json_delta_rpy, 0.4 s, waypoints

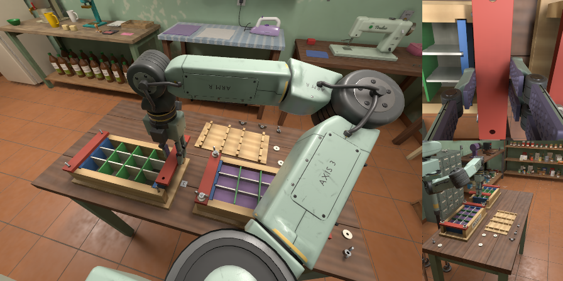R 500 209 153, 1 -1 -100, 2 -100 1, 35. Base. Camera 233 21 547, 65 18 -74, 27 -96 0

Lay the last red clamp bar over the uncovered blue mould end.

{"arm": {"position": {"x": -14.4, "y": 21.4, "z": -13.6}, "rotation": {"roll": 0.4, "pitch": 0.6, "yaw": 0.0}, "grip": 0.22}, "base": {"forward": -0.2, "left": -0.1, "turn_left": 0.0}}
